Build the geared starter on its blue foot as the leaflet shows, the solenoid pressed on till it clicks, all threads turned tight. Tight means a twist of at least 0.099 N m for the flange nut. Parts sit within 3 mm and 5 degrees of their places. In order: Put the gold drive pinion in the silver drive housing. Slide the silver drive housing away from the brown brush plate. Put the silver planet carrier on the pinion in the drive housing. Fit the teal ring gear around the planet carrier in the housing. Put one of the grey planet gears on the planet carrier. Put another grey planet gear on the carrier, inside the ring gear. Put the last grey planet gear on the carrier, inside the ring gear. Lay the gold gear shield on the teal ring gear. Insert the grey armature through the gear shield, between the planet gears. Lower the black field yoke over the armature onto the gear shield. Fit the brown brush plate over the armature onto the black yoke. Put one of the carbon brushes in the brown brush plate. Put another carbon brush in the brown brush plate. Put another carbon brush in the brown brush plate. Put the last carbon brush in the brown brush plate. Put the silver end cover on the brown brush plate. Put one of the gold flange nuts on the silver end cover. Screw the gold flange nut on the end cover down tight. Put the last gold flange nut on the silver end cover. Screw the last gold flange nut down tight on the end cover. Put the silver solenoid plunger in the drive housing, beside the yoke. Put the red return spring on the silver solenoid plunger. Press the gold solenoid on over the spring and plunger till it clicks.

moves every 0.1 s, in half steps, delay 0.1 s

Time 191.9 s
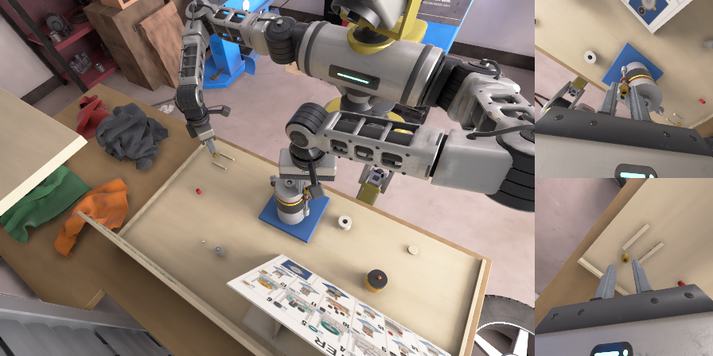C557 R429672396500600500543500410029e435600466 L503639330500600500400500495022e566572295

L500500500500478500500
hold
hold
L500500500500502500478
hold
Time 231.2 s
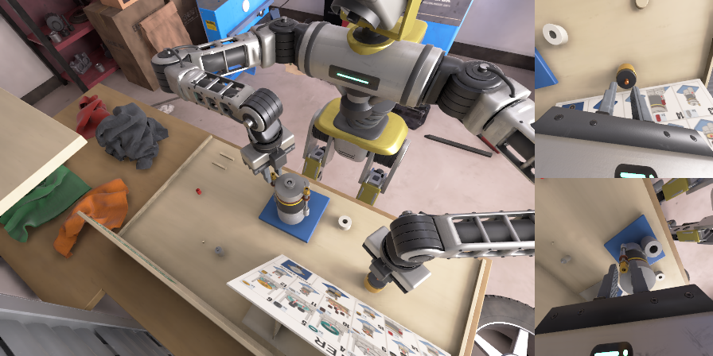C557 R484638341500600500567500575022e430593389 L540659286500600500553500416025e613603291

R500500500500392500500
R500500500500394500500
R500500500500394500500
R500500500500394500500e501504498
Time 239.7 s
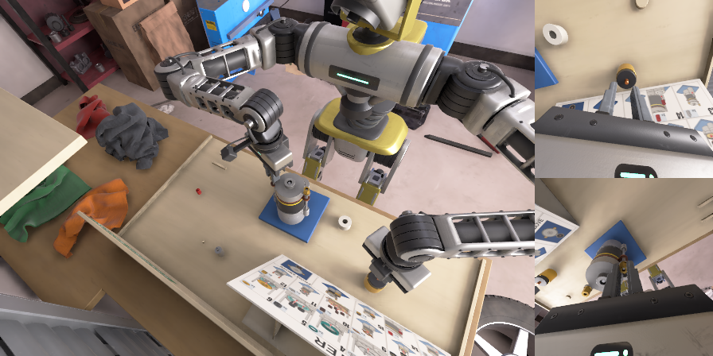C557 R484639341500600500443500582012e430596388 L540659286500600500553500415025e613603291

R500500500500590500500
R500500500500600500500
R500500500500600500500
R500500500500600500500e501486503
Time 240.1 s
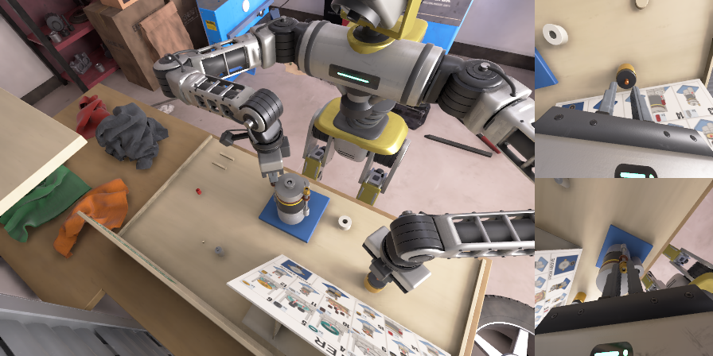C557 R484639341500600500496500600012e430594389 L540659286500600500553500416025e613602291

R500500500500600500500
R500500500500600500500
R500500500500600500500
R500500500500600500500
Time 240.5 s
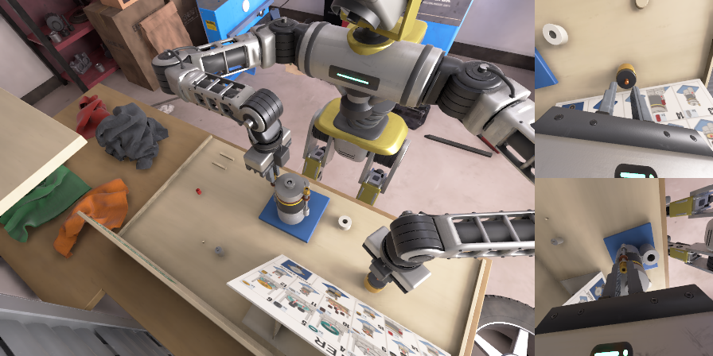C557 R484639341500600500566500575012e430592389 L540659286500600500553500415025e613603291

R500500500500600500500e502486501
R500500500500600500500
R500500500500600500500
R500500500500600500500
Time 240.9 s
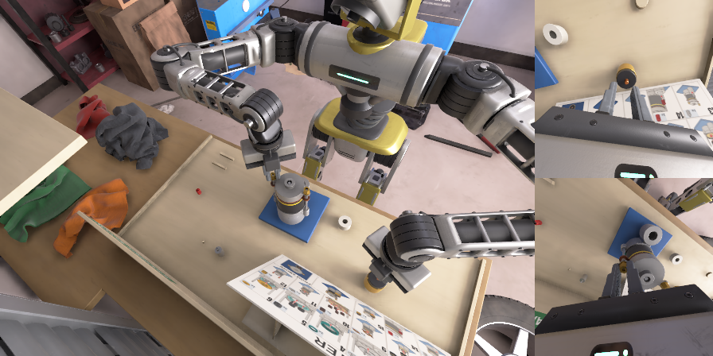C557 R483639341500600500600500510012e430590390 L540659286500600500553500415025e613603291

R500500500500578500500
R500500500500538500500
hold
hold
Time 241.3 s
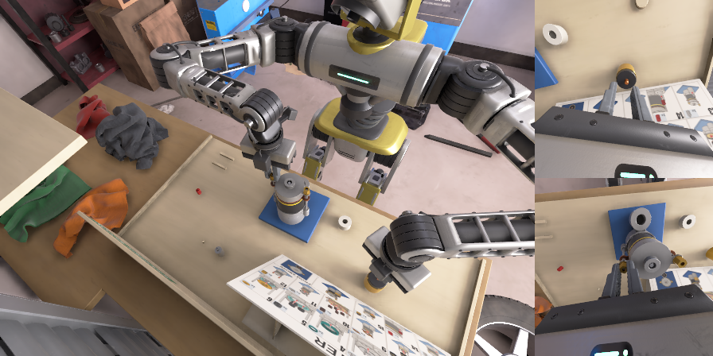C557 R483639341500600500591500458012e430589390 L540659286500600500553500416025e613603291

R500500500500502500510
hold
R500498500
R500486500e501486503
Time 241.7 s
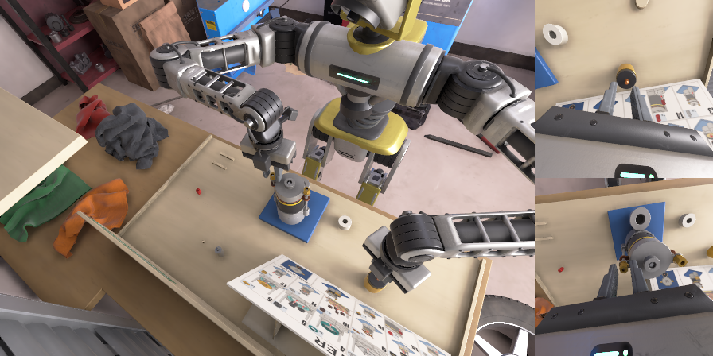C557 R483639341500600500590500457022e430589390 L540659286500600500553500416025e613603291

R503474499
R507466499500492500500
R514462496502484501500
R530460487500474500500
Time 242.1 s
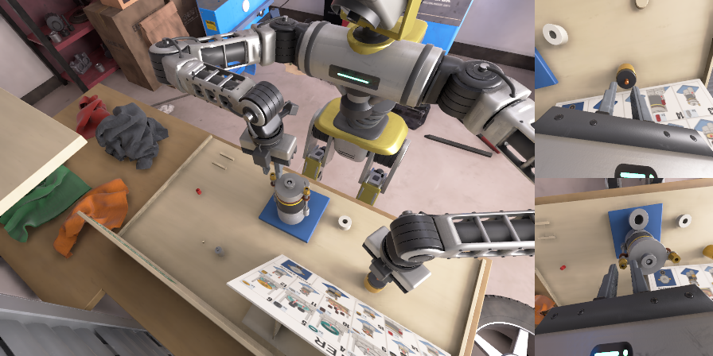C557 R485633341500600500592500461022e432584389 L540659286500600500553500416025e613603291

R550464480500466500503
R560482474500464500500
R562504468500464500500
R551524467500466500500
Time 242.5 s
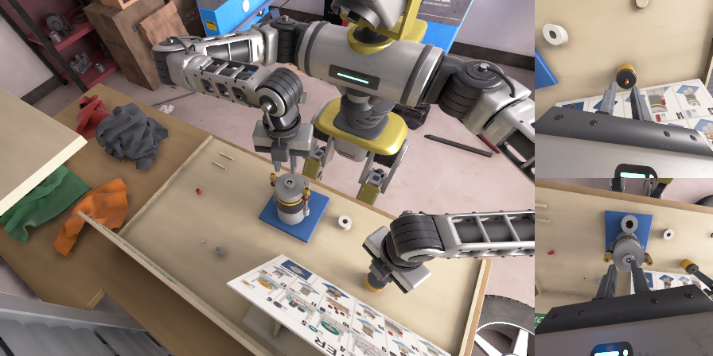C557 R495627337500600500599500484025e439582378 L540659286500600500553500416025e613603291

R538536469500468500500
R524534474500476500500
R514526483500486500500
R507522492498494499500
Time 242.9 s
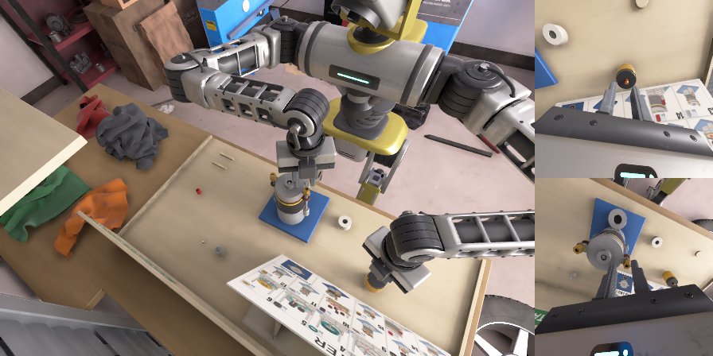C557 R503634330499600500600501505025e445586371 L540659286500600500553500415025e613603291

R501522498
R497518501500500500500
R500516500e500502500
hold
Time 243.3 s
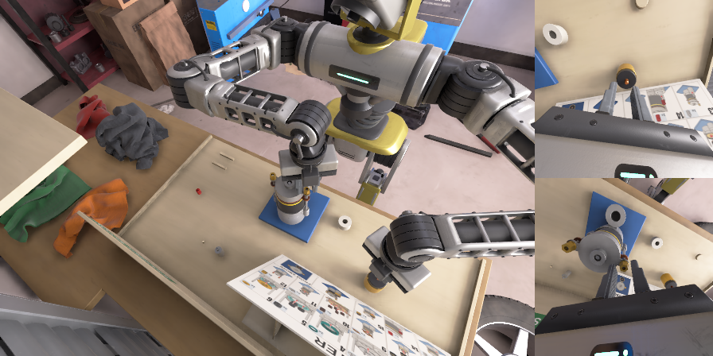C557 R503638330500600500600500507025e444588371 L540659286500600500553500415025e613603291

R500502500
hold
R500500500500500500475
hold
